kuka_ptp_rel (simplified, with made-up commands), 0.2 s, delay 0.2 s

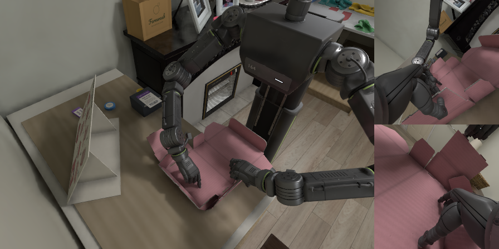R joints 48 22 -72 74 82 -53 -51, 489 -3 20, 0 1 -100, 3 100 1, 60, tips 14 -11 103, 13 87 105, 5 36 62, -8 34 55, -18 33 50. L joints 54 62 -76 106 124 -47 -74, 420 144 150, 0 -33 -95, 0 95 -33, 25, tips 13 -13 91, 13 -66 91, 5 -37 63, -8 -34 56, -17 -32 50. Torso joints 772. Base. Camera 824 305 824, -48 -48 -73, -73 69 2

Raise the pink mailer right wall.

R: PTP_REL {A1 0.00, A2 0.04, A3 -0.02, A4 0.11, A5 -0.06, A6 0.01, A7 0.10}
R: GRIP(45.3)
L: PTP_REL {A1 -0.03, A2 3.66, A3 -2.95, A4 11.29, A5 -13.82, A6 7.91, A7 8.90}
L: GRIP(16.2)
L: SET_thumb({thumb_x 0.5, thumb_y -6.1, thumb_z -0.5})
L: SET_index({index_x 1.0, index_y 5.3, index_z -2.0})
L: SET_middle({middle_x -0.8, middle_y -0.1, middle_z -2.5})
L: SET_ring({ring_x 0.1, ring_y -0.3, ring_z -2.4})
L: SET_little({little_x -0.2, little_y 0.0, little_z -2.0})
